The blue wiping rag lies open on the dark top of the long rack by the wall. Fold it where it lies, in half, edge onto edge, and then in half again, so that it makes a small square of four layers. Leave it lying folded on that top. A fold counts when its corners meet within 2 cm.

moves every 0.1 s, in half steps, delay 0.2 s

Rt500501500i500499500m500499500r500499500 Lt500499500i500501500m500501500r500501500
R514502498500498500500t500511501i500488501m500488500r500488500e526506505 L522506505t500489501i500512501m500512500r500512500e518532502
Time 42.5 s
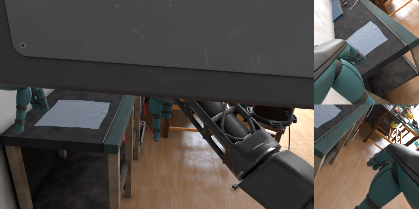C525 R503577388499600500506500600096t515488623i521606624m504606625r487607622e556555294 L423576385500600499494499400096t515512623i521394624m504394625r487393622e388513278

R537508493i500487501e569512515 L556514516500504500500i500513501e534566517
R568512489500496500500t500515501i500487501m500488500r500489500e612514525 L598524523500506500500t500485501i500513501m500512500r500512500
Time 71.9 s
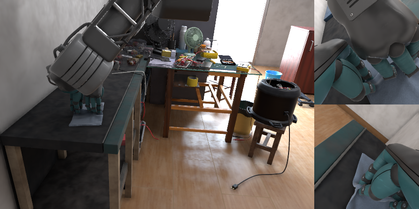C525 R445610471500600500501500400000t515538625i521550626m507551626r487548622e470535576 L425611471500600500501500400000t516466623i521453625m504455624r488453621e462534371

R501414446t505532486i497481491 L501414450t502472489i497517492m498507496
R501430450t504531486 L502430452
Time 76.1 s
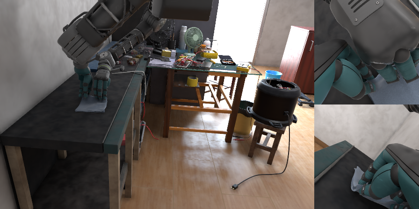C525 R444609500501588453501453412000t514539625i522551626m504551626r487547622e498531593 L424610502501588452501452412000t517466624i522451625m506454625r488453621e448533421

Rt502510495i499497498m500504499r500509500 Lt500490496i499500499m499493500r499489502
Rt501491499i499515500m500517500r499519500 Lt499506500i500483501m499483501r500483501
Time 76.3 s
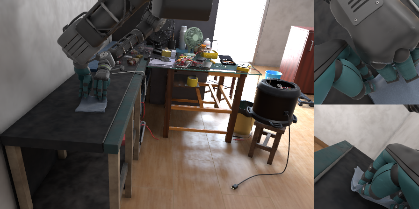C525 R444609500501588453501453412000t514539625i522551626m504551626r487548622e498531593 L424610502500588452501452412000t517466624i522451625m506454625r488453621e448533421

Rt501482500i496522500m499521500r500520500 Lt499514500i502477501m500474501r500480500
Rt501478501i498521499m500518500r501513499 Lt499517501i501476499m500479500r501487499
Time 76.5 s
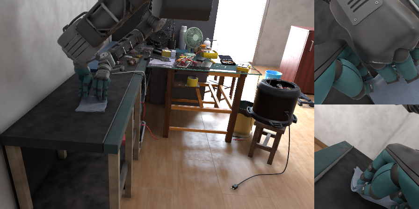C525 R444609500501588452501452412000t515539625i525550626m504551626r487548622e498531593 L424610502500588452501452412000t516466624i519451625m505454625r488452622e448533421

Rt500487500m500509499r501510499 Lt500511501i501486499r500490499
Rt500496500i500504500m500502500 Lt500504500i500496499m500496500r500494499
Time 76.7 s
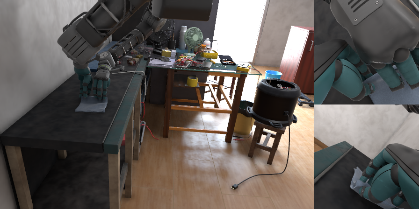C525 R444609500501588452501452412016t515533624i522562626m504565626r486564622e498531593 L424610502500588452501452412015t515469624i521439626m504439625r487437622e448533421

Lr500496500
Lt500499500i500501500
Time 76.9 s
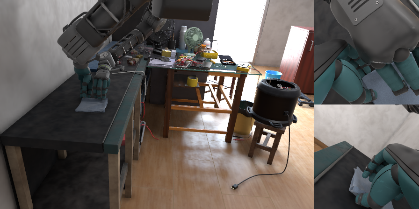C525 R444609500501588452501452412035t515522625i521571625m504573625r487568622e498531593 L424610502500588452501452412035t515478624i521428626m504429625r488431622e448533421

hold
hold
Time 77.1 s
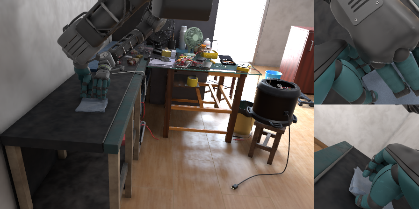C525 R444609500501588452501452412038t515520625i521573625m504573625r487574621e498531593 L424610502500588452501452412038t515480624i521427625m504427625r488426622e448533421

hold
R500482514 L500482516
R500464528502500500500e500464530 L501462526e488484515
R499452534510500499500 L498442514508500501500e480484481
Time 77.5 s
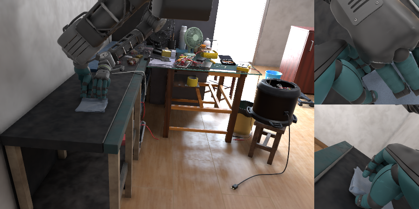C525 R444609500501588452501452412038t515520625i521573625m504573626r487574621e498531593 L424610502500588452501452412038t515479625i521427625m504427625r488426622e448533421

R494446527518500500500 L494430483518500500500
R482436518524500501500 L490422438524500499500
